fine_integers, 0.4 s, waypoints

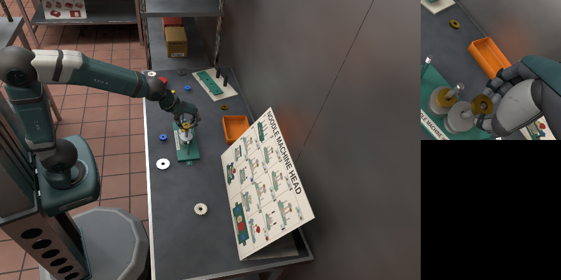R 513 -32 124, 0 0 -100, 99 -10 0, 26, tips 15 27 124, 24 68 125, 6 67 125. Base. Camera 193 -738 883, 36 58 -73, 89 -46 7
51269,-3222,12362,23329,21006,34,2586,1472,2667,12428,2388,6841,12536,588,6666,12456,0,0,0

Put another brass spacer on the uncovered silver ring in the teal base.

51282,-3225,7388,23333,21014,16,1090,1682,4139,12041,2230,5903,12269,587,6168,12279,1,-1,0
